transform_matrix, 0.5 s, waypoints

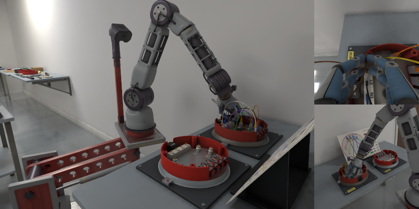R 724 -252 70, 56 24 -79, 38 -93 -1, 0, tips 20 -9 144, 18 6 144, -18 13 146, -18 -11 147. Base. Camera 23 -1037 414, 34 90 -27, 93 -36 -2
matrix: 0.735 0.380 0.562 0.724 0.295 -0.925 0.239 -0.252 0.611 -0.010 -0.792 0.070; gripper: 0.000; thumb: 0.020 -0.009 0.144; index: 0.018 0.006 0.144; middle: -0.018 0.013 0.146; ring: -0.018 -0.011 0.147
base: 0.000 0.000 0.000

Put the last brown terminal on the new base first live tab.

matrix: 0.734 0.380 0.563 0.725 0.295 -0.925 0.239 -0.252 0.612 -0.010 -0.791 0.070; thumb: 0.019 0.028 0.116; index: 0.018 -0.043 0.097; middle: -0.018 0.008 0.146; ring: -0.018 -0.008 0.146
